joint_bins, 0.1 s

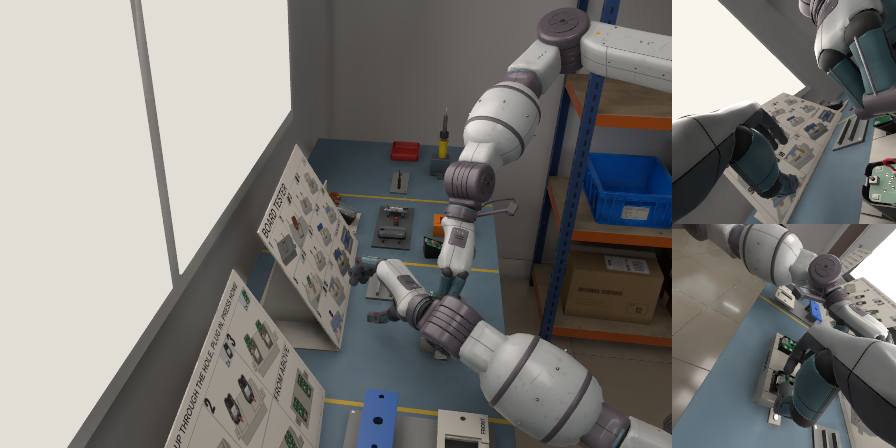R joints 121 40 -123 105 100 -24 -28, 664 -48 846, 9 -1 -100, 17 99 1, 6, tips 24 39 133, 27 76 134, 8 54 93. L joints 47 19 -21 96 64 -34 -47, 828 30 889, 59 -40 -70, -40 61 -69, 57, tips 21 -19 153, 30 -97 155, 5 -97 154. Torso joints 462. Base. Camera 709 1095 1660, 15 -86 -49, -99 -17 0

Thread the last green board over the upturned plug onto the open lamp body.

128 128 128 128 128 128 128 6 128 129 128 128 127 127 128 128 126 128 128 128 128 128 128 128 122 128 128 128 128 128 128 128 128 128 128 128 128 128
